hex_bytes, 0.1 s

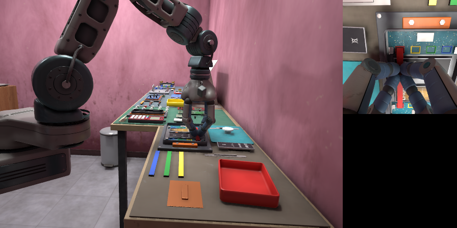R 87 204 703, 1 100 0, -67 0 74, 7, tips 0 -13 157, 13 0 157, 0 13 157, -12 0 158. Base. Camera 240, 1 21 98, 100 -3 0

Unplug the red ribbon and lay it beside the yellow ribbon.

7FE7F97F1800800800FFF8008008007F58007EE8007FF7F0800800800800800800
